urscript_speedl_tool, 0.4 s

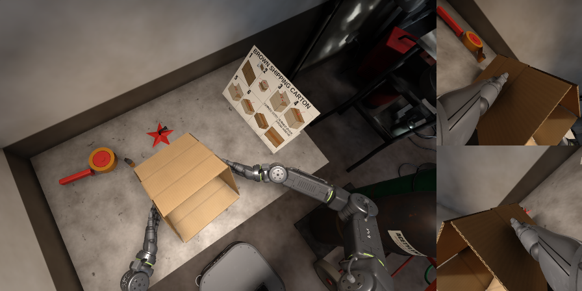R 89 841 177, -83 4 -56, -50 39 77, 25, tips 46 87 62, 22 120 82, 4 131 83, -15 122 82, -33 103 72. L -97 841 27, 81 -1 58, 53 -39 -75, 25, tips 47 -87 63, 23 -120 81, 4 -129 85, -15 -123 80, -33 -103 71. Base. Camera 1821, 8 94 34, 100 -8 0

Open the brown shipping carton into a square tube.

speedl(in_tool([0.000, -0.001, 0.000, 0.00, 0.00, 0.00]), a=5) # right
rq_move(222) # right
set_thumb([0.000, 0.000, 0.000]) # right
set_index([0.000, 0.000, 0.000]) # right
set_middle([0.000, -0.004, 0.006]) # right
set_ring([0.000, 0.000, 0.000]) # right
set_little([0.000, 0.000, 0.000]) # right
speedl(in_tool([0.000, 0.002, 0.000, -0.01, 0.01, 0.00]), a=5) # left
rq_move(223) # left
set_thumb([0.000, 0.000, 0.000]) # left
set_index([0.000, 0.000, 0.000]) # left
set_middle([0.000, 0.000, 0.000]) # left
set_ring([0.000, 0.002, 0.002]) # left
set_little([0.000, 0.000, 0.000]) # left
set_base([0.021, -0.010, -0.122])
